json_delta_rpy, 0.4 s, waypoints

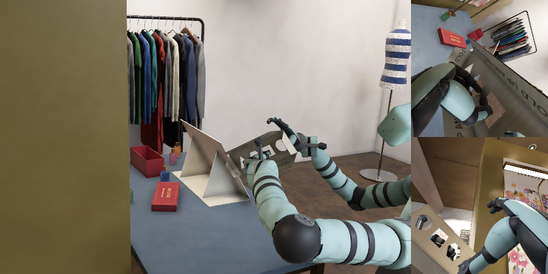R 558 -29 349, 0 98 -18, 50 16 85, 81, tips 13 -30 90, 17 110 90, 3 107 93. L 560 83 330, 1 -99 17, -87 8 49, 4, tips 15 -27 90, 15 -49 91, 5 -37 56. Base. Camera 39 1166 707, 54 -80 -27, -82 -57 3

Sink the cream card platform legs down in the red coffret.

{"right": {"position": {"x": 1.5, "y": 23.9, "z": -3.1}, "rotation": {"roll": -0.9, "pitch": 1.2, "yaw": 0.8}, "thumb": {"thumb_x": 0.1, "thumb_y": 1.4, "thumb_z": 1.5}, "index": {"index_x": 0.0, "index_y": -0.9, "index_z": 0.9}, "middle": {"middle_x": 0.0, "middle_y": 2.0, "middle_z": -1.5}}, "left": {"position": {"x": 0.0, "y": -0.3, "z": 0.0}, "grip": 0.00, "thumb": {"thumb_x": -0.4, "thumb_y": -2.4, "thumb_z": -1.1}, "index": {"index_x": 0.0, "index_y": 2.8, "index_z": -1.7}, "middle": {"middle_x": 0.0, "middle_y": -0.1, "middle_z": 0.2}}, "base": {"forward": 0.1, "left": 0.0, "turn_left": 0.0}}
